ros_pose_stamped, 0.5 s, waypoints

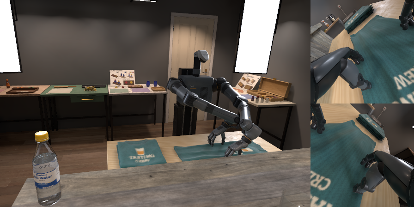R 461 24 31, 1 0 -100, -2 -100 0, 72, tips 16 3 124, 28 91 125, 6 91 124, -17 91 121. L 666 19 30, 0 -1 -100, 2 100 -1, 71, tips 16 -3 124, 28 -91 125, 6 -91 125, -17 -91 121. Base. Camera 1677 -775 729, -93 24 -28, 24 97 3
right_pose: {position: {x: 0.4606, y: 0.0243, z: 0.0306}, orientation: {x: 1.000, y: -0.008, z: 0.005, w: 0.000}}
right_gripper: {position: 0.0716}
right_thumb: {thumb_x: 0.0164, thumb_y: 0.0028, thumb_z: 0.1236}
right_index: {index_x: 0.0276, index_y: 0.0907, index_z: 0.1249}
right_middle: {middle_x: 0.0056, middle_y: 0.0910, middle_z: 0.1245}
right_ring: {ring_x: -0.0166, ring_y: 0.0913, ring_z: 0.1212}
left_pose: {position: {x: 0.6656, y: 0.0195, z: 0.0304}, orientation: {x: -0.010, y: -1.000, z: 0.003, w: 0.002}}
left_gripper: {position: 0.0713}
left_thumb: {thumb_x: 0.0163, thumb_y: -0.0029, thumb_z: 0.1238}
left_index: {index_x: 0.0275, index_y: -0.0905, index_z: 0.1250}
left_middle: {middle_x: 0.0056, middle_y: -0.0908, middle_z: 0.1248}
left_ring: {ring_x: -0.0165, ring_y: -0.0908, ring_z: 0.1210}
base: {forward: 0.0000, left: 0.0000, turn_left: 0.000}

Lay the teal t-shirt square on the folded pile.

right_pose: {position: {x: 0.4600, y: 0.0253, z: 0.0225}, orientation: {x: 1.000, y: -0.008, z: 0.005, w: 0.000}}
right_gripper: {position: 0.0712}
right_thumb: {thumb_x: 0.0165, thumb_y: 0.0026, thumb_z: 0.1236}
right_index: {index_x: 0.0274, index_y: 0.0906, index_z: 0.1248}
right_middle: {middle_x: 0.0056, middle_y: 0.0908, middle_z: 0.1245}
right_ring: {ring_x: -0.0164, ring_y: 0.0907, ring_z: 0.1212}
left_pose: {position: {x: 0.6664, y: 0.0184, z: 0.0224}, orientation: {x: -0.009, y: -1.000, z: 0.003, w: 0.002}}
left_gripper: {position: 0.0710}
left_thumb: {thumb_x: 0.0165, thumb_y: -0.0032, thumb_z: 0.1238}
left_index: {index_x: 0.0274, index_y: -0.0901, index_z: 0.1250}
left_middle: {middle_x: 0.0056, middle_y: -0.0904, middle_z: 0.1248}
left_ring: {ring_x: -0.0164, ring_y: -0.0909, ring_z: 0.1210}
base: {forward: 0.0000, left: 0.0000, turn_left: 0.001}
